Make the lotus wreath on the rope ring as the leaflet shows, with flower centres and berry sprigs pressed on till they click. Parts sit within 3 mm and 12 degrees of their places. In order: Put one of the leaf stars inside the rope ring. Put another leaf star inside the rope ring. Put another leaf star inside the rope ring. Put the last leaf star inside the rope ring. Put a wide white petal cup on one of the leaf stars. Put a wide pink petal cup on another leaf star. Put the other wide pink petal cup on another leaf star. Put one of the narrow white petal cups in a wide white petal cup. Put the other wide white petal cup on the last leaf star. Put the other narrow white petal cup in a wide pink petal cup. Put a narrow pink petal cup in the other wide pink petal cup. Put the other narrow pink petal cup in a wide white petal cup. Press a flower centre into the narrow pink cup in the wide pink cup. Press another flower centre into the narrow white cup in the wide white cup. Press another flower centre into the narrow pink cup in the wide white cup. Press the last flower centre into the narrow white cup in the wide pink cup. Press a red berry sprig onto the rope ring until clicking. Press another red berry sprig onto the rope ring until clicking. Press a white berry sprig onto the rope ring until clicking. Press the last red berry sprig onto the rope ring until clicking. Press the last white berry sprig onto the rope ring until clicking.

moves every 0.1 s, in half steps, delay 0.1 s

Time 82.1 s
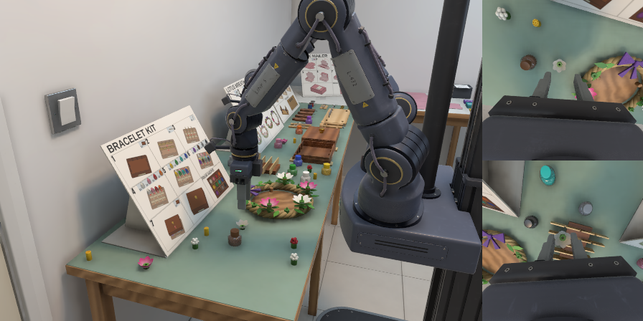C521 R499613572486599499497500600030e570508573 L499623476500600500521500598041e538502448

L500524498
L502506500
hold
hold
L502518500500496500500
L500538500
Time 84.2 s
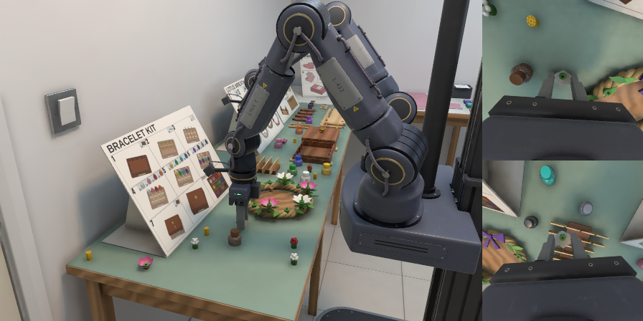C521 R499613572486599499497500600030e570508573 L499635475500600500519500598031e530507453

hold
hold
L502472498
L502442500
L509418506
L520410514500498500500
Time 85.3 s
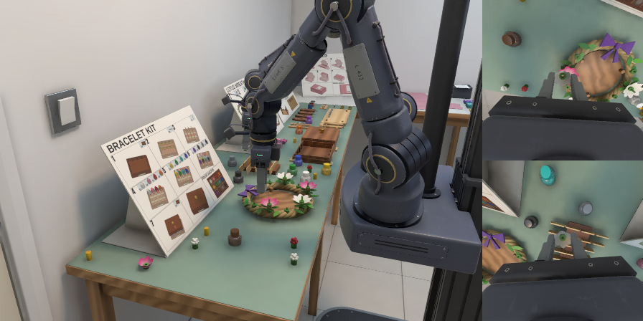C521 R499613572486599499497500600030e570508573 L516613490500600500514500599030e550496451

L582500569500494500500
L582500569500494500500
L580500569500494498500
L580500567500496498500
L575500562502496500500
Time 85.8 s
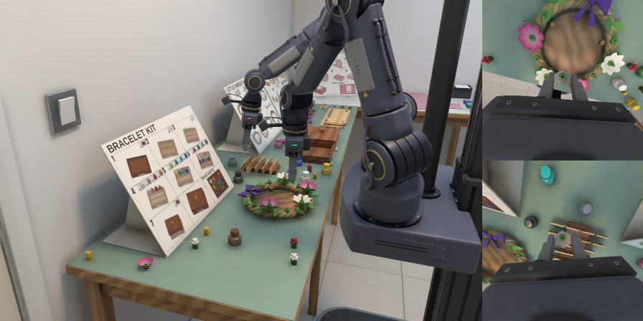C521 R499613572486599499497500600030e570508573 L536613507500600499509501600030e556495461

L561502551502496500500
L542504535
L520504514500498498500
hold
L500500498
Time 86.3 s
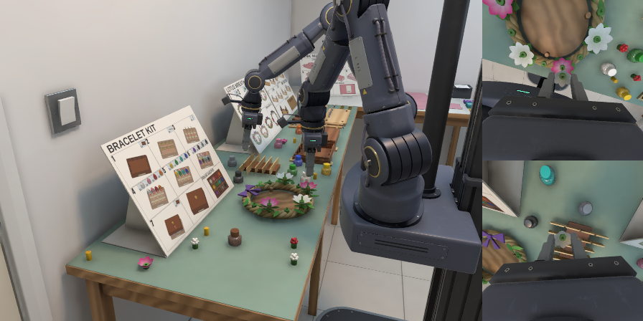C521 R499613572486599499497500600030e570508573 L548614517500600499507501600030e561495470

hold
L502500498
L500512498
L500524498
L500522498
L502516498
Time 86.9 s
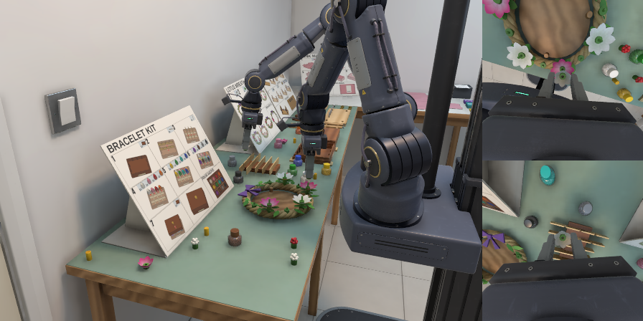C521 R499613572486599499497500600030e570508573 L548617517500600500507500600030e560496472

L502514498
L500512498
hold
hold
hold
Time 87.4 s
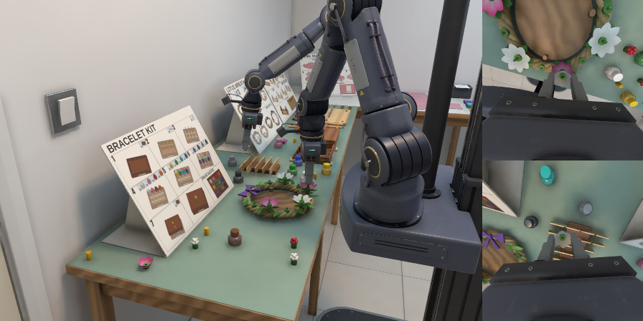C521 R499613572486599499497500600030e570508573 L548621517500600499507500600030e559497475

L502508498
L502516498500500500509
L502512498
hold
hold
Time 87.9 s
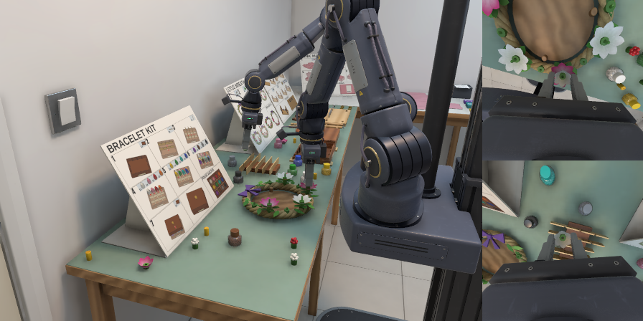C521 R499613572486599499497500600030e570508573 L548623517500600499507501600030e559498477

hold
hold
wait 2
R521498478500502500500 L493476493
R542498453500504500500 L483454484502502500500
R558496434502504500500 L464458466502516502500
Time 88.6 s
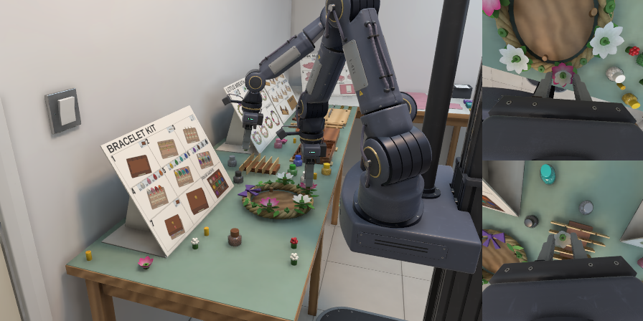C521 R501613570486599499497501600030e571507572 L547621517500600499507501600039e559497475

R569498422502506500500 L443474450502528502500
R571500418500506500500 L431490439502534502500
R574500415498506500500 L422496431502536502500
R573498419500506500500 L422498431504534503500
R573498421500506500500 L418498431503534505500
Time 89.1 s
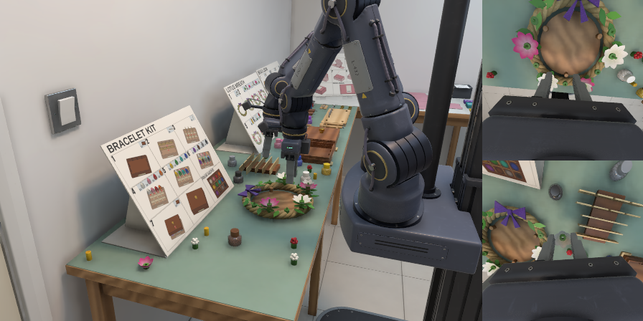C521 R518613550486599500503500600030e580499563 L531615504499600502531499595039e553495458

R557502438500506498500 L420500431501536504500
R539506459 L420500433502536502500
R520506480 L420498433502536502500
L420498433501536504500
L422498433501534504500
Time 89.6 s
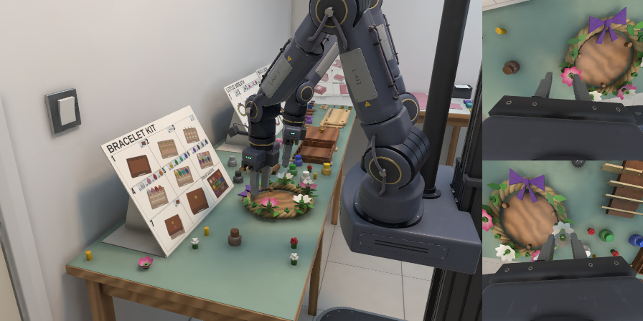C521 R531614535486599501506500600030e585496555 L506615483498600506563497577039e543499441

R500498500 L422498433503534505500
L420500431504536503500
L422500433502536502500
L420498433501536504500
L422498433501536504500
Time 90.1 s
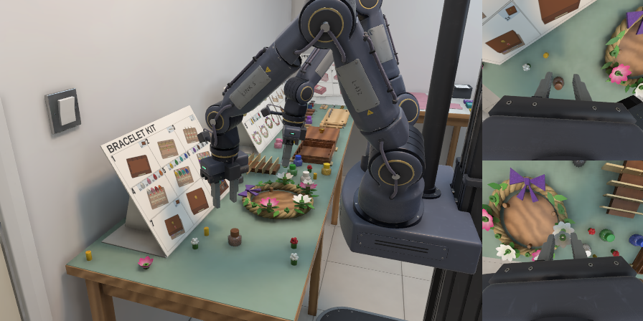C521 R531614535486599501506500600030e585496555 L483615465498600509585497553039e536505431

L422498433504536503500
L422498433504536503500
L422498433501534504500
L422498433501534504500
L422498433503536505500
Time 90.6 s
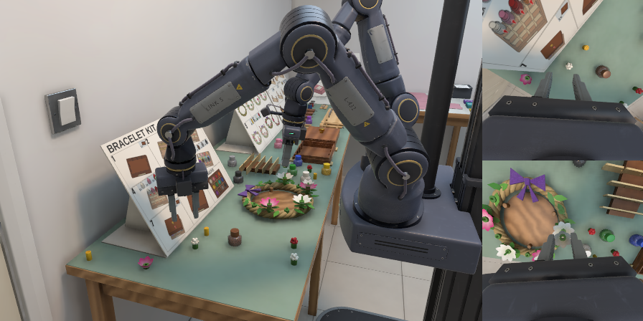C521 R531614535486599501506500600030e585496555 L461615446499599512598498522039e525516423

L427500436503534505500
L442498452502526502500
L462498468500518502500
L479498484
L495498495
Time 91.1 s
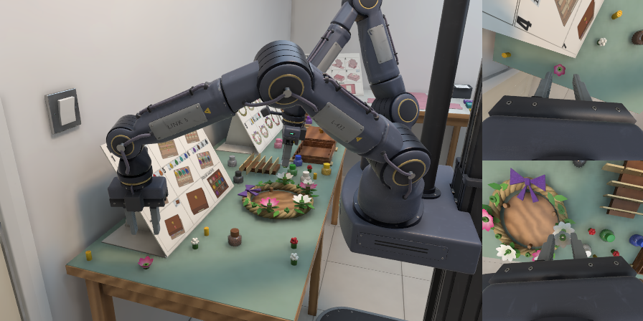C521 R531614535486599501506500600030e585496555 L445615433501599514600499497039e517528420

hold
hold
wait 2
L502496502
R504500503 L503496505
hold
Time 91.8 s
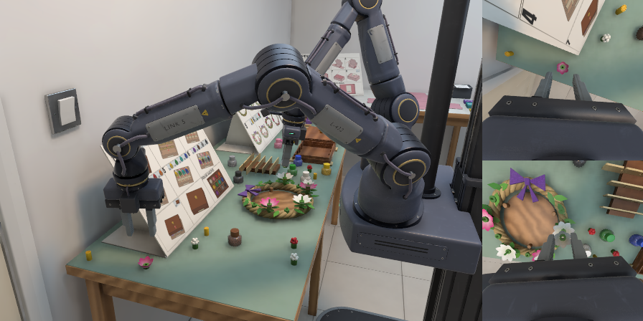C521 R531614535486599501506500600030e585496555 L444615433500599514600500497039e517528420

hold
hold
R502512500
R504524503
R504524503
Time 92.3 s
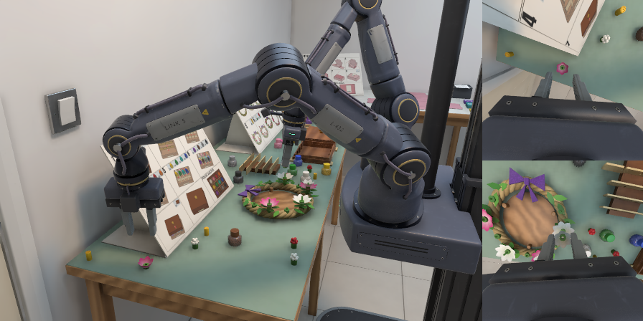C521 R531615535486599501506500600030e584496555 L444615433500599514600500497039e517527420

R504518501
R504514501
R502512500
hold
hold
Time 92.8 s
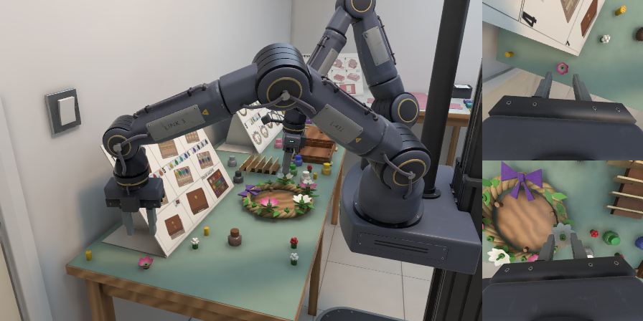C521 R531621535487599501506500600030e579498553 L444615433500599514600500497039e517527420

hold
R504508501 L502510500492502500500
R504516501 L502526500485502501500
R502512502 L504544501482500500500
L504554499484500501500
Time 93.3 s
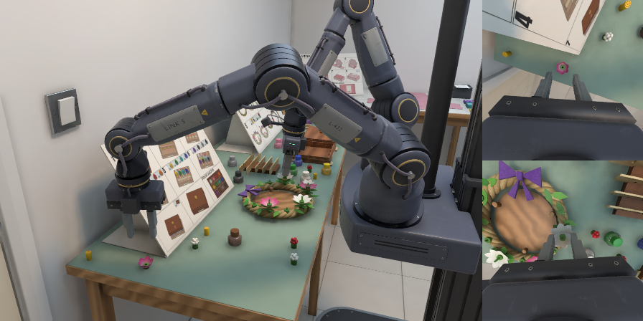C521 R532623535487599501506500600030e578498552 L444618433500600508600500496039e516528422

L504558501489500502500
L502554500496500501500
L502542500
L502528500
L502514500
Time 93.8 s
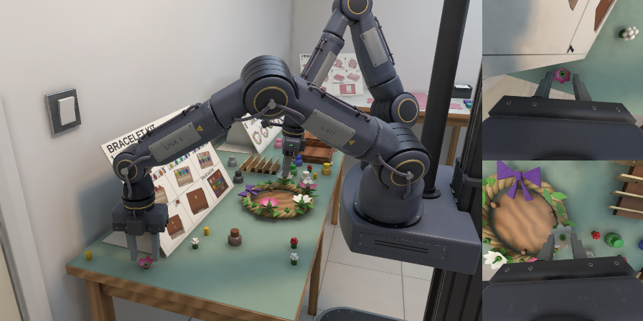C521 R531623535486599501506500600030e577498552 L445633433500600500600500496039e512533425

hold
hold
R504500501500500502509 L502496500500500500497
hold
hold
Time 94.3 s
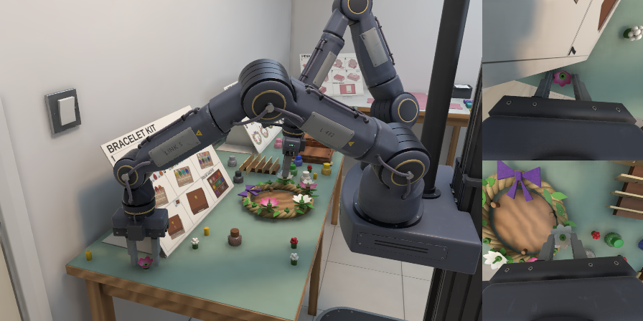C521 R531623535486599501506500600030e577498552 L445635432500600500600500496039e511534425

L504498503500500500497
hold
L502498500500500500497
hold
L502498500500500500497
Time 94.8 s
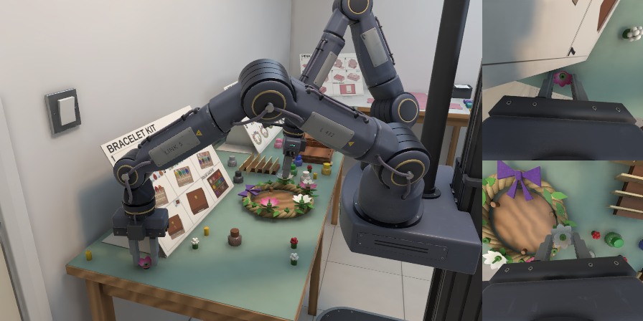C521 R532623535486599501506500600039e577498552 L445635433500600500600500496031e511535425

hold
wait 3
R502474511 L502468500
R503454527500502500500 L504438503
R506458560498508498500 L512412511
R509476589499516496500 L525406519500498500500
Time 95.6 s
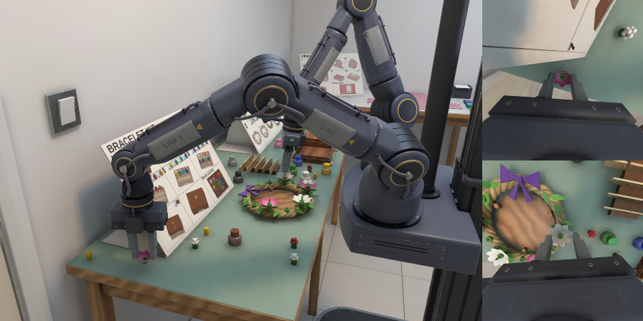C521 R532617539486599501508500600039e585496558 L445626433500600500600500496030e515528425

R509488606499518496500 L547426538500490500500
R509496606499518496500 L572460557500484500500
R509500608498518498500 L584484568500482500500
R509500610498516498500 L588494571500482500500
R509498606499516496500 L588498569500484500500
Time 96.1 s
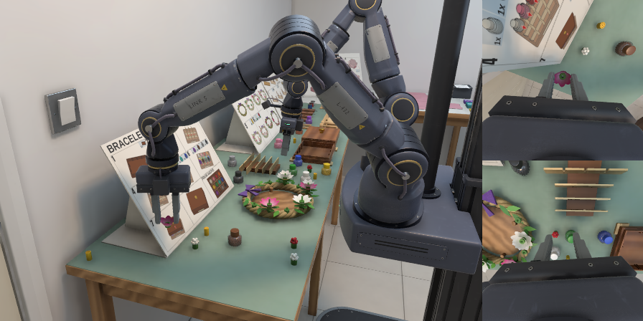C521 R534615565490599501523501597039e591497568 L459613444500600500600500506030e525515427

R509500606501516496500 L588498569500484500500
R510500604500516498500 L586500568500484498500
R509500606500516498500 L588500569500484498500
R507498606501516496500 L588498569500484498500
R510498604499516496500 L586498568500482500500
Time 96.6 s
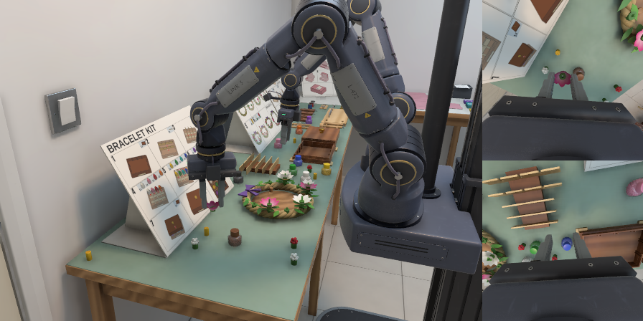C521 R536615597493600501539501592039e592501579 L485613465500600500597501523030e538503434

R509500606499518496500 L586500568500482500500
R508500604501518496500 L587500566500484498500
R507498607500516498500 L588498569502484498500
R508498604498516498500 L581498563502484500500
R510498602499516496500 L564502549500486500500
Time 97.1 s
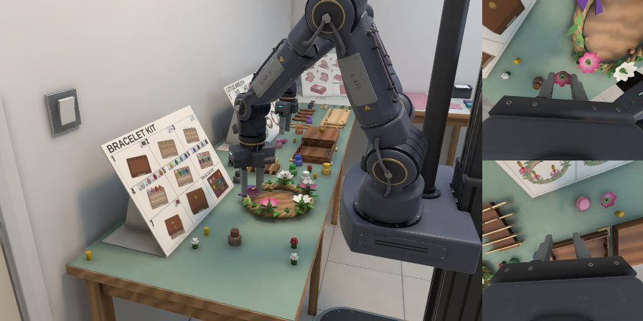C521 R538615624497600501552501586039e588506586 L507613482500600500593501537030e543499440

R508502602501516496500 L544506533500490498500
R506522591500516498500 L523506517
R506542573500512498500
R504550544
R501544515502502500500
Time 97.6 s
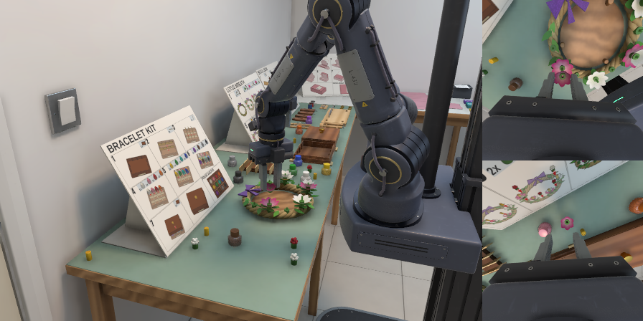C521 R541622651500600499564500577039e581521599 L517614490500600500590500544030e545498444

R500524498
hold
hold
R500498498
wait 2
L501500496
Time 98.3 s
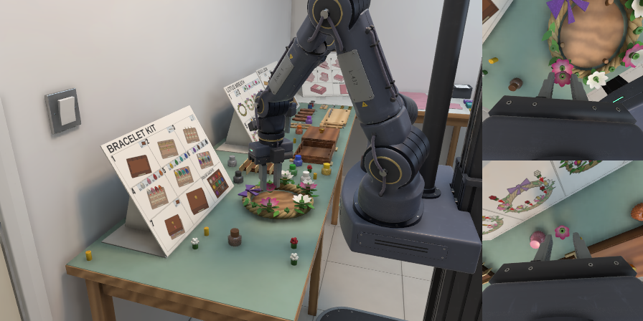C521 R540627652500600500564500577039e580523600 L517614490500600500590500544030e545498444

R501496496
L501500496
hold
hold
hold
R500518498500502500500 L502512498
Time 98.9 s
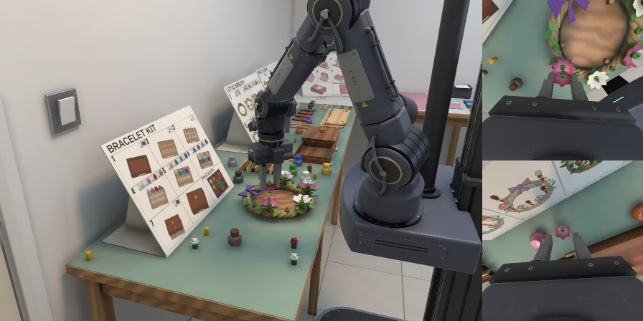C521 R540626651500600500564500577039e580523600 L517614490500600500590500544030e545498444

R500536498 L502524498
R500540498500502500500 L500524498
R502528498 L500518498
R503514496 L502514498
L500510498
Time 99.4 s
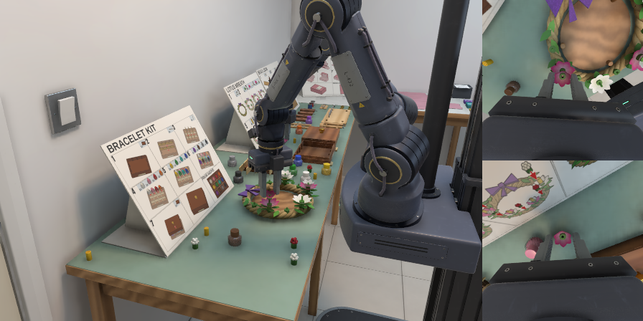C521 R540635651500600500565500576039e578527602 L517620490500600500590500544030e541500447

R500498498 L500506498
hold
hold
hold
R502498498500500500497 L502508498
L502516498500500500509
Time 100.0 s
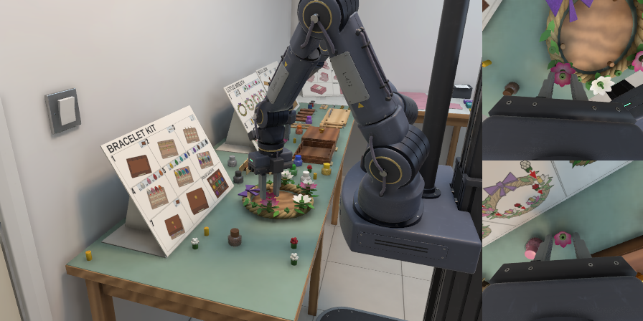C521 R540635651500600500565500576039e578527602 L517621490500600500590500544030e541500448

hold
L500502498
hold
R500498498500500500497
hold
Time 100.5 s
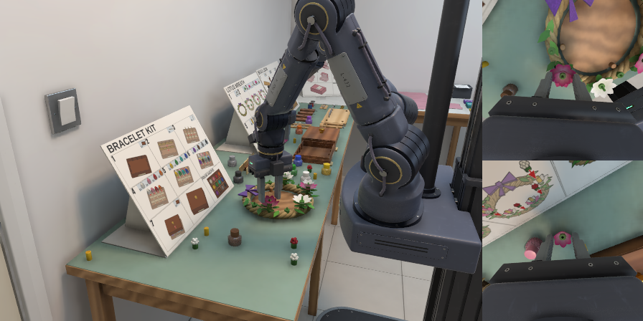C521 R540635651500600500565500576036e578527602 L517623490500600500590500544039e539501450

R500498498500500500497
hold
R502498498500500500497
hold
hold
R500470498 L494476491
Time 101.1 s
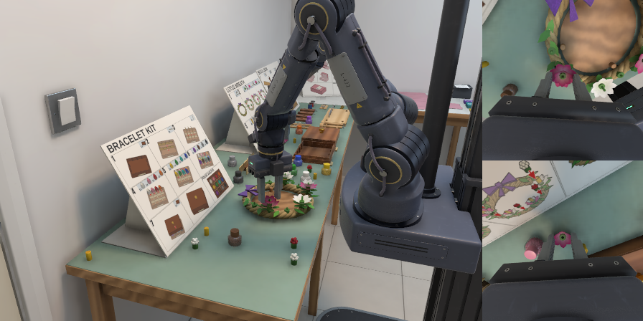C521 R540635651500600499565500576030e578527603 L517623490500600500590500544039e539501450

R501442496 L481454482502500500497
R502416488 L456458463505496503500
R501408476 L434474444509494508500
R501428445500494500500 L421488435511494508500
R502458417500488500500 L418496432511494508497
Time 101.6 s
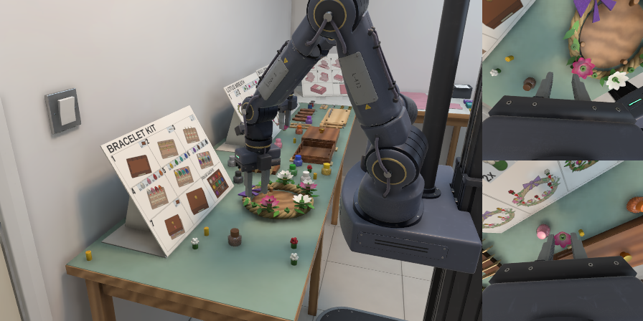C521 R540617648500600500565500576030e582518597 L506615481497600505589501546036e543499439

R502478398500486500500 L416500430511494508500
R503492393500488500500 L416498432511494508497
R503498393500488500500 L417498434511492508500
R502498396500488500500 L419500435511492508497
R501498392498488500500 L418498432509494508500
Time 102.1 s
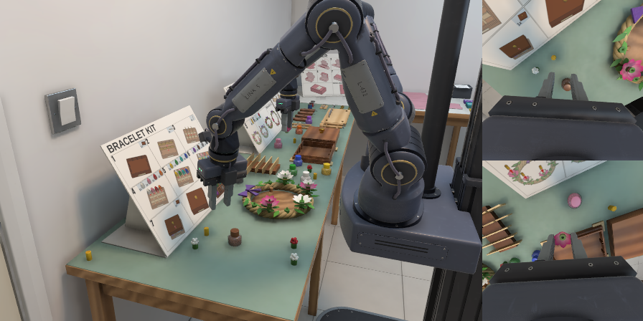C521 R540613620500600500555500584030e589505585 L482615463490598514585501552027e540503429

R503500394498488500500 L420498433509494508497
R503500393500488500500 L418498432511494508500
R503498394500488500500 L419498435511494508500
R503498394498488500500 L419498435511494508500
R503498394498488500500 L417498436511492508500
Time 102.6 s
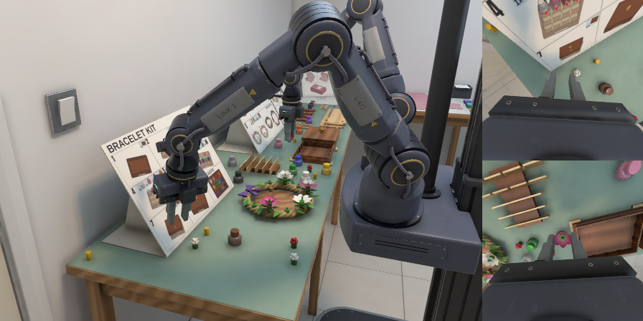C521 R540613588500600500544500590030e594498575 L457615443482595524582501557024e531513418

R503498394500486500500 L411498443511492508500
R502500396500486500500 L409498455511494508497
R502500396498488500500 L403496476511494508497
R503500394498488500500 L395496495510492510497
R502498396498488500500 L396496518510492510500
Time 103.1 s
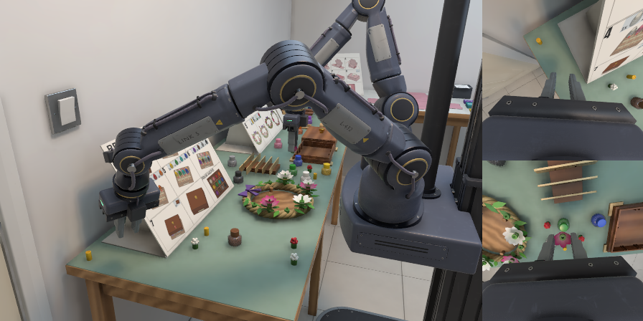C521 R540613562500600500534499594030e593496568 L433614433475591532578500562022e521526414

R503498394498488500500 L398500531511492508500
R503500393498488500500 L407518534509494508500
R504500397500488500500 L427538528507494507500
R505498395500488500500 L457548520
R502498396498488502500 L486542507
